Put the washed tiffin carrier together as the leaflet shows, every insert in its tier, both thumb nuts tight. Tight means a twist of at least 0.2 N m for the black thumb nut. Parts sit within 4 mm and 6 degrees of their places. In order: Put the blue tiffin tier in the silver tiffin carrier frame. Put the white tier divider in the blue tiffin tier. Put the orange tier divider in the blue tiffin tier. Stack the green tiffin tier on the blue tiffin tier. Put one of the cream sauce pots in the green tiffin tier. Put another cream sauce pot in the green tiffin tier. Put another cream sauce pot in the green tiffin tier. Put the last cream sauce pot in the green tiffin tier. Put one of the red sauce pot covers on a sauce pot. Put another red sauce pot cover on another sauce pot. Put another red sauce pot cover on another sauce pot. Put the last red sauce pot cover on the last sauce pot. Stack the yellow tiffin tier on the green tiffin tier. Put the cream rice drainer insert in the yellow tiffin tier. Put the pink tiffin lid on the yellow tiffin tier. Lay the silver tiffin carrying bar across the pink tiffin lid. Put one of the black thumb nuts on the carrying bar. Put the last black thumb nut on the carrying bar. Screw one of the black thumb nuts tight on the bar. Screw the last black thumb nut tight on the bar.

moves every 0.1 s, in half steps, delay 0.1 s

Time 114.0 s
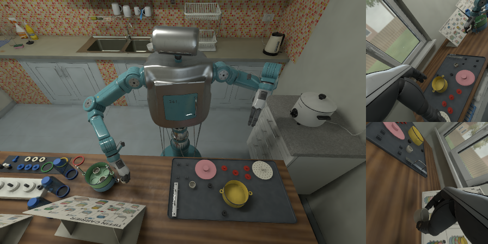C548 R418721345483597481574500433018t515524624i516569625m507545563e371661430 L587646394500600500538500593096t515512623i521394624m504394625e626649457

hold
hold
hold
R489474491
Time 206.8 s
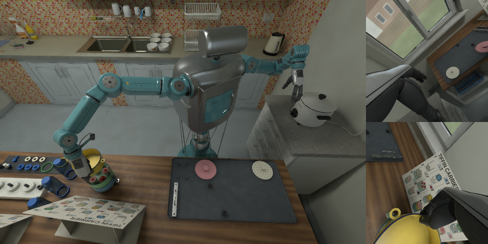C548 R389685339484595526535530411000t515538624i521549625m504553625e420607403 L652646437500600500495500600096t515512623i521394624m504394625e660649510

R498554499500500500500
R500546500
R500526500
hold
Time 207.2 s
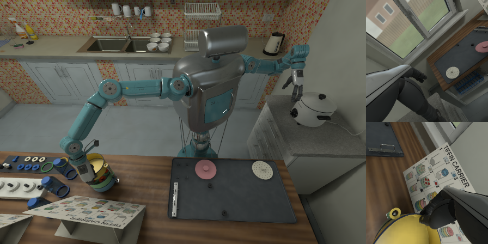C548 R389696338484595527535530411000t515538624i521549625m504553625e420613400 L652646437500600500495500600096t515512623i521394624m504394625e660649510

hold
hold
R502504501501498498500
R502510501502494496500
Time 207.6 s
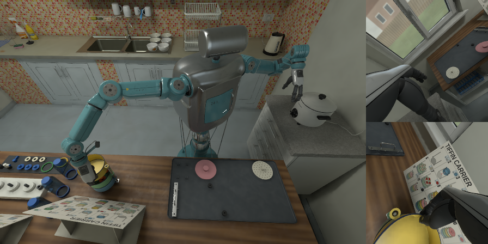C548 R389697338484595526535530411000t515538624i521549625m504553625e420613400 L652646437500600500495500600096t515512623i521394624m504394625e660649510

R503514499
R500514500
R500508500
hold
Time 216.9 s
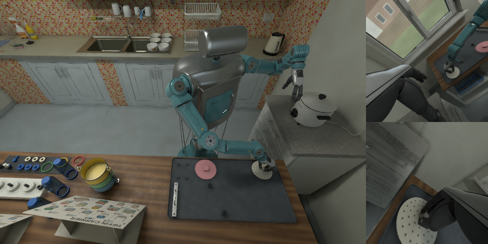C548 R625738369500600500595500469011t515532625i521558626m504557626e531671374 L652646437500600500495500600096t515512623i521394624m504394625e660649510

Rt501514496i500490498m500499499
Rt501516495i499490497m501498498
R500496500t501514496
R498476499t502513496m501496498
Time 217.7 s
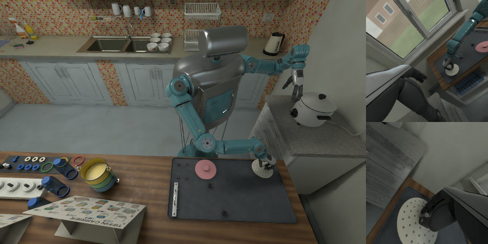C548 R621728367500600500595500468007t514534624i521555625m504558625e527670370 L652646437500600500495500600096t515512623i521394624m504394625e660649510

R403466466500510500500t503516495i499489496m500494498e406494455
R399472467502510501500t503518494i499487495m500494497
R397474466502510501500
R397474466501512503500
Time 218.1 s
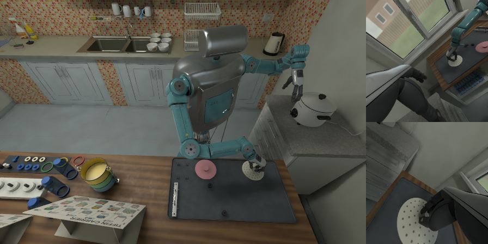C548 R601721360501600500592499462006t515535624i522555626m504558625e508669360 L652646437500600500495500600096t515512623i521394624m504394625e660649510

R398474464499512502500
R398474464502510501500
R398474464502510501500e401466487
R400472465499510502500
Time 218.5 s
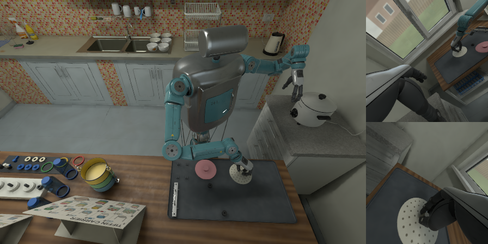C548 R579715353501600500589499454006t515536624i522555626m504558625e487666356 L652646437500600500495500600096t515512623i521394624m504394625e660649510

R400472465499510502500
R400472465502510501500
R400474465502510501500
R400474465500510500500
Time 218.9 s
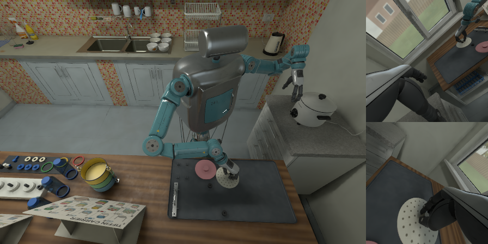C548 R558709345500600500585500448006t515536624i522555626m504558625e466657356 L652646437500600500495500600096t515512623i521394624m504394625e660649510

R400472465500510500500
R399472467501512503500
R400472465501512503500
R400472465500510500500
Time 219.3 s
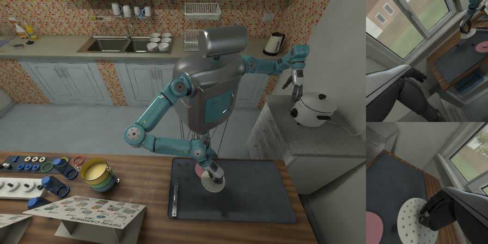C548 R537703338500600500581500441006t515536624i522555626m504558625e448645362 L652646437500600500495500600096t515512623i521394624m504394625e660649510

R400472465500510500500
R400472465500510500500
R403474466500510500500
R419478471500508500500
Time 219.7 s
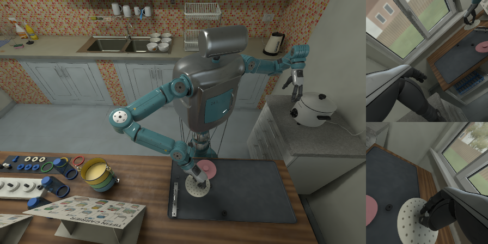C548 R513697330501600500576500435006t515536624i522554626m504558625e432627374 L652646437500600500495500600096t515512623i521394624m504394625e660649510

R440484478500506500500
R468492488t503516494i498487494
R489498495501502503500
R500500500
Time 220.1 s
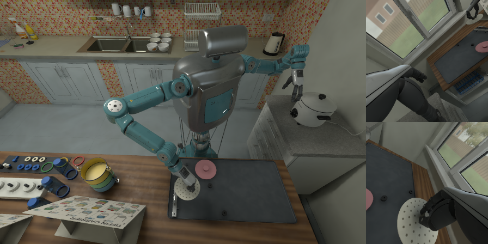C548 R505695327501600500574499433006t515535624i522554625m504558625e429622378 L652646437500600500495500600096t515512623i521394624m504394625e660649510

hold
hold
B498497496
B493488486
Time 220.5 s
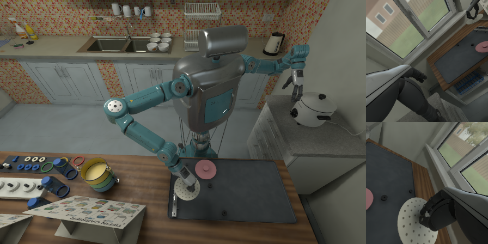C548 R505695327500600500574500432005t515536624i522553625m504558625e429622378 L652646437500600500495500600096t515512623i521394624m504394625e660649510

B486475473
B479463461
R492502499499500497500 B474454452
R496500500 B472450446
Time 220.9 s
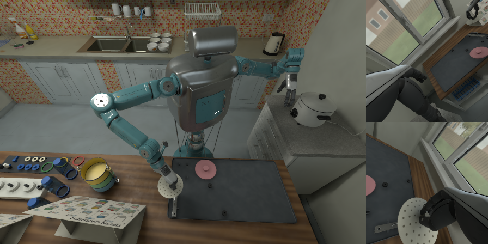C548 R479695330500600500567500426005t515536624i522553625m504558625e412622386 L635646426500600500504500600096t515512623i521394624m504394625e653649501

Rt505516494m501493497 B471450446
B473454450
B477462458
B484472468
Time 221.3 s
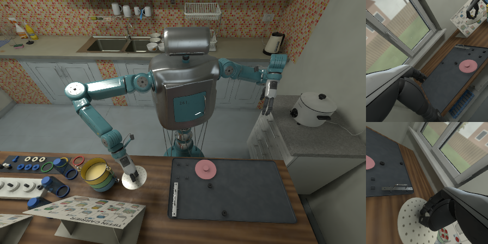C548 R434695341501600500555499416005t516536624i522553625m504558625e376622407 L603646411500600500520500598096t515512623i521394624m504394625e633649482

B491484482
hold
hold
hold
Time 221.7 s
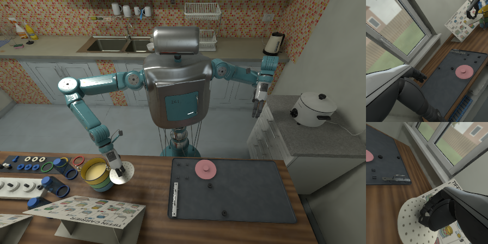C548 R422695346501600500551499414005t516536624i522553625m504558625e364622418 L594646408500600500524500597096t515512623i521394624m504394625e624649475

hold
Rt502515495
hold
hold
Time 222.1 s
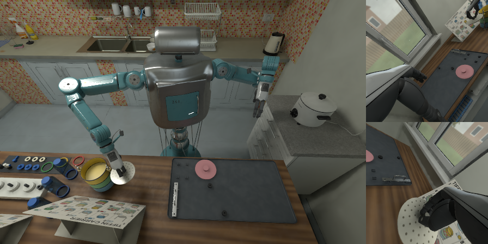C548 R422695346500600500551500414005t516536624i522553625m504558625e364622417 L595646408500600500524500597096t515512623i521394624m504394625e625649476

R496468500
R486438503
R464424508
R440428513
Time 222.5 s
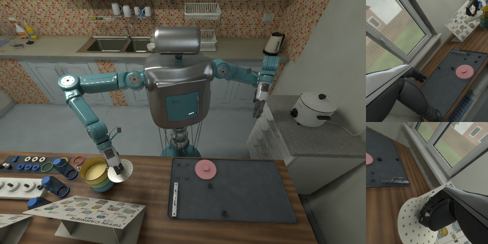C548 R420687346500600500551500414005t516536624i522553625m504558625e364619419 L595646408500600500524500597096t515512623i521394624m504394625e625649476

R417446514
R405466517
R398482519
R398492519
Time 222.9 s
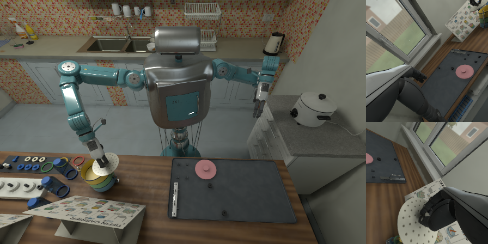C548 R403677349500600500551499414005t516536624i522553625m504558625e363608431 L595646408500600500524500597096t515512623i521394624m504394625e625649476

R405514517
R417536516
R435560513
R457574508
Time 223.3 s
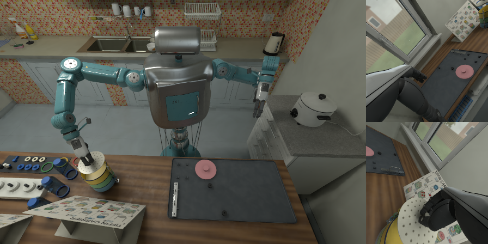C548 R384681353501600499550499414005t516536624i522553625m504558625e363608439 L595646408500600500524500597096t515512623i521394624m504394625e625649476

R479572504
R490558502501500503500
R497532503
R499512502
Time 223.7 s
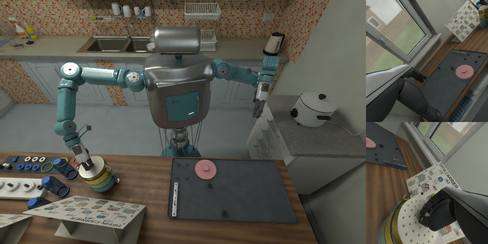C548 R380694354500600500551500414005t516536624i522553625m504558625e362613436 L595646408500600500524500597096t515512623i521394624m504394625e625649476

hold
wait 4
R501498498
hold
hold
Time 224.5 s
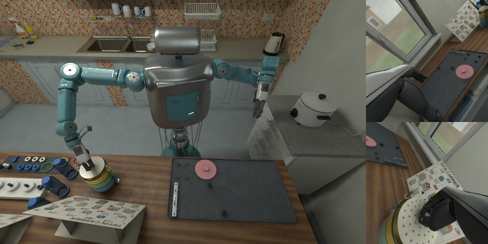C548 R380695354500600500551500414005t516536624i522553625m504558625e362613436 L595646408500600500524500597096t515512623i521394624m504394625e625649476

hold
R502508501498500499500
R502520501496500498500
R502532501
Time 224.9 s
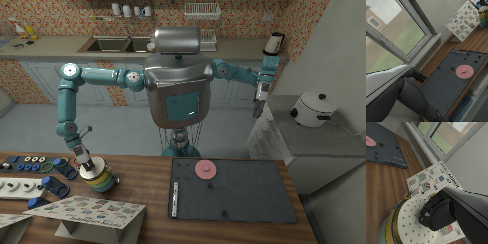C548 R380696354500600499551499414005t516536624i522553625m504558625e362613436 L595646408500600500524500597096t515512623i521394624m504394625e625649476

R502540501
R502546501
R500548500
R500540500
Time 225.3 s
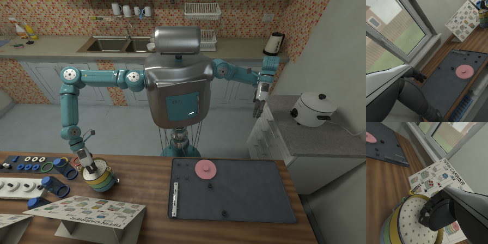C548 R380705354500600499551499414005t516536624i522553625m504558625e362616433 L595646408500600500524500597096t515512623i521394624m504394625e625649476

R500528500t502515495m501492497
R500514500
R500504500
hold
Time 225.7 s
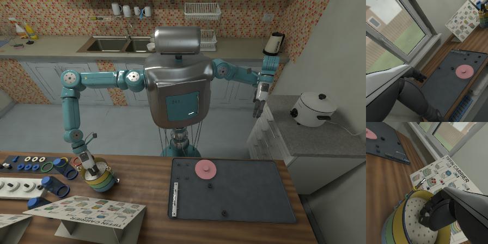C548 R380710354500600498551498414005t516535624i522552624m504558625e362619431 L595646408500600500524500597096t515512623i521394624m504394625e625649476

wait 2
Rt501512496i498491496m500494497
Rt500504499i499497499m500498499
Rt500499500i500501500m500501500
Rt500499500
Rt501498500i500502500m500502500
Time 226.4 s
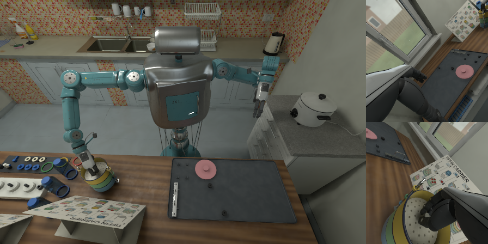C548 R380710354500600498551499414008t515534624i522554625m504559625e362619431 L595646408500600500524500597096t515512623i521394624m504394625e625649476

Rt501498500i500502500m500502500
Rt500495500i501508500m500506500
Ri500510500
Ri499508501m500503500
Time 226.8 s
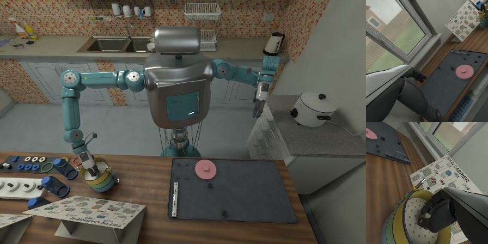C548 R380710354500600499551499414016t516530624i523559625m504564625e362619431 L595646408500600500524500597096t515512623i521394624m504394625e625649476

hold
R500496500
R500478500
R502454501
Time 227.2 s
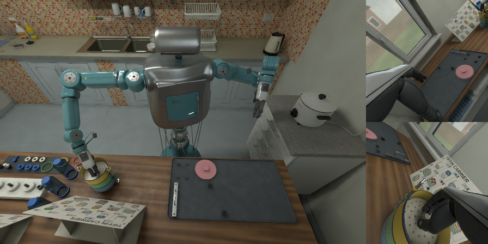C548 R380709354500600499551499414022t516528624i522565626m504565625e362619431 L595646408500600500524500597096t515512623i521394624m504394625e625649476

R508428501500498500500
R519414502
R544418504500496500500
R570434509501494498500
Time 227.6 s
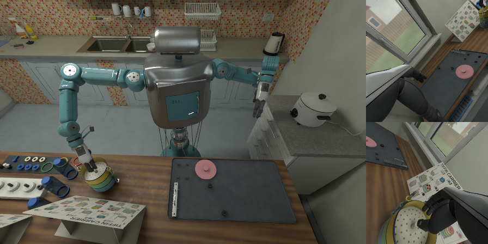C548 R383694354500600498552498414022t516528624i522565626m504565625e362613436 L595646408500600500524500597096t515512623i521394624m504394625e625649476

R592466510501492498500
R603496510500490500500
R604518511500490500500e501500463
R604528511501492498500e499518458
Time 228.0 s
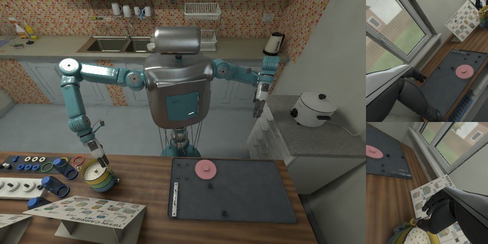C548 R405689356500600499558499418022t516528624i522565626m504565625e363607433 L595646408500600500524500597096t515512623i521394624m504394625e625649476

R604532511501492498500e496536455
R604534511500492500500
R603532510498492499500
R600534511500492500500
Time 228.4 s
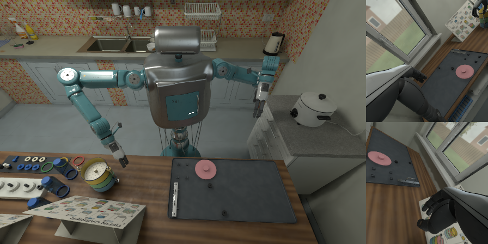C548 R424695359500600499562499421022t516528624i522565626m504565625e363614425 L595646408500600500524500597096t515512623i521394624m504394625e624649476

R601532509500492500500
R603532510500490500500
R602534512500490500500
R602534512500492500500
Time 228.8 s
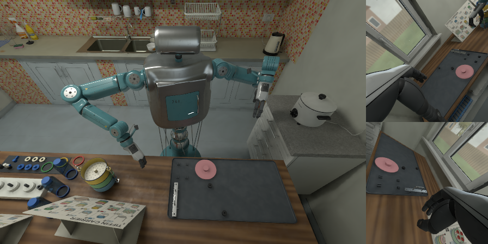C548 R445702361500600499567499426022t516528624i522565626m504565625e366628412 L595646408500600500524500597096t515512623i521394624m504394625e624649476

R602532512500492500500
R602532512500492500500
R602534512500490500500
R602534512500490500500e576574446
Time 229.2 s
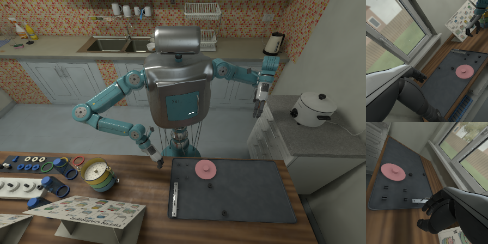C548 R467709363500600499571500430022t516528624i522565626m504565625e377646398 L595646408500600500524500597096t515512623i521394624m504394625e624649476

R602534512500490500500e581566450
R603532510498492499500e586562457
R603532510500492500500
R602532512500492500500
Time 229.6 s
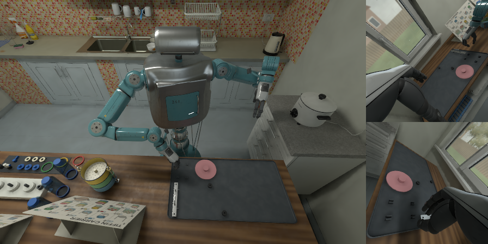C548 R491717366500600500576500435022t516528624i522565626m504565625e399664386 L595646408500600500524500597096t515512623i521394624m504394625e625649476

R602532512500490500500
R602534512500490500500
R603532510499492497500
R602532512499492497500e595526493
